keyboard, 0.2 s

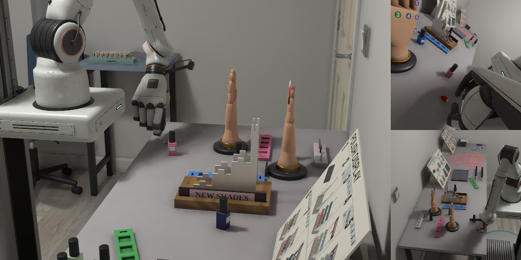R -122 596 1658, 1 100 0, -14 0 -99, 9, tips 24 44 153, 26 86 155, 9 62 104, -14 57 92, -31 56 83. Base. Camera 627, 0 33 94, 100 1 0

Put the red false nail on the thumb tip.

> f3 z2 thumb 0 0 2 index -1 4 2 middle 0 0 2 ring 0 0 2 little 1 0 2
